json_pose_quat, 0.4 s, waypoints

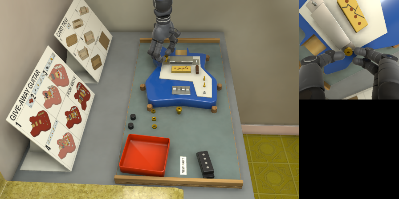R 889 -376 81, -1 0 -100, 38 93 -1, 21, tips 0 -23 159, 15 21 160, -15 20 160. Base. Camera 490 762 911, 29 -68 -67, -93 -35 -5
{"arm": {"position": [0.889, -0.376, 0.081], "rotation": [0.004, -0.193, -0.981, 0.002], "gripper": 0.021, "thumb": [0.000, -0.023, 0.159], "index": [0.015, 0.021, 0.160], "middle": [-0.015, 0.020, 0.160]}, "base": [0.000, 0.000, 0.000]}

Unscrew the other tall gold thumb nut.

{"arm": {"position": [0.885, -0.381, 0.081], "rotation": [0.002, -0.551, -0.835, 0.003], "middle": [-0.015, 0.021, 0.160]}}
